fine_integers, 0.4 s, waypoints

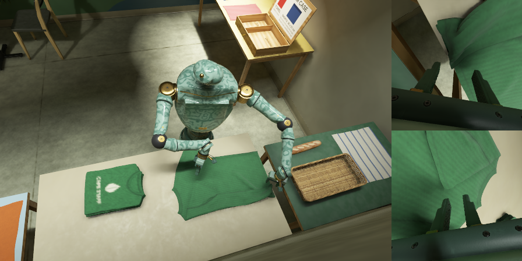R 462 -47 901, 54 -21 -82, 75 -34 57, 24. L 527 461 856, 1 0 -100, -42 -91 -1, 60. Base. Camera 972 -185 2293, -51 9 -86, 4 100 8
46215,-4660,90094,21852,14204,4825,2369,52671,46054,85551,-30639,6777,-124,5955,0,0,0

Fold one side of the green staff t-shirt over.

46223,-4645,90114,21857,14207,4835,2369,56041,41243,98831,-31313,-712,-74,5955,-4,12,-3
